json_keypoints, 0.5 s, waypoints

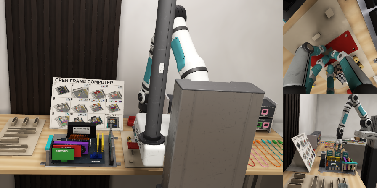R 399 136 64, 0 -1 -100, 100 0 0, 51, tips 0 -30 147, 8 -3 147, 20 30 147, -19 30 147, -8 -3 147. Base. Camera -950 377 805, 93 -15 -33, -12 -99 9
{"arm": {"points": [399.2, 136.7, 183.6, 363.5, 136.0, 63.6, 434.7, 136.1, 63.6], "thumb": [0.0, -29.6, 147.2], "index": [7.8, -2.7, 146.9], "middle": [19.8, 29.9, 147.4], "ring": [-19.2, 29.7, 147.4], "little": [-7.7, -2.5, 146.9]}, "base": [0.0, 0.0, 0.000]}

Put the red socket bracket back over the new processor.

{"arm": {"points": [408.2, 189.0, 263.5, 380.2, 188.4, 143.5, 436.8, 188.6, 143.6], "thumb": [0.0, -12.0, 138.7], "index": [7.9, -2.1, 146.0], "middle": [18.8, 17.0, 143.5], "ring": [-18.6, 15.9, 143.4], "little": [-7.9, -3.0, 146.0]}, "base": [-0.1, 0.0, 0.000]}
